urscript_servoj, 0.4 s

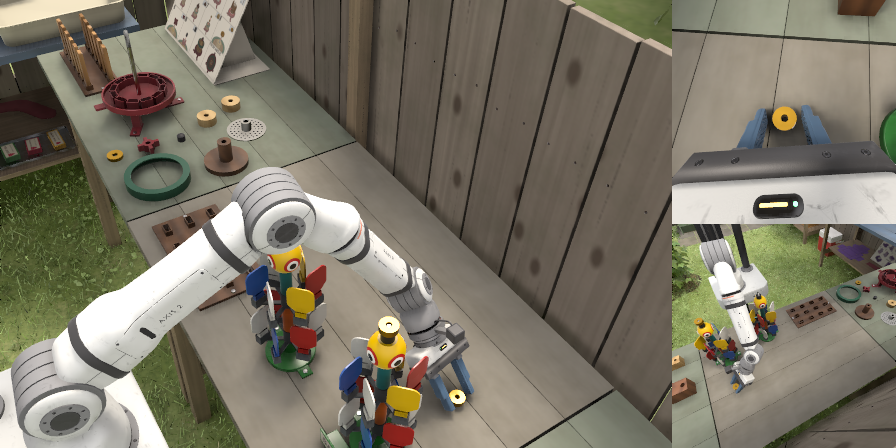R joints 7 53 92 -65 43 126, 665 -212 869, 11 -63 -77, -99 -17 0, 44. Torso joints 541. Base. Camera 98 -665 1939, 40 61 -68, 84 -54 1
servoj([0.1207, 0.9236, 1.6078, -1.1335, 0.7495, 2.2026])
rq_move(153)
set_torso([0.541])
set_base([0.000, 0.000, 0.0000])

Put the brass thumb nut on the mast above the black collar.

servoj([0.1212, 0.9233, 1.6095, -1.1347, 0.7488, 2.2038])
rq_move(246)
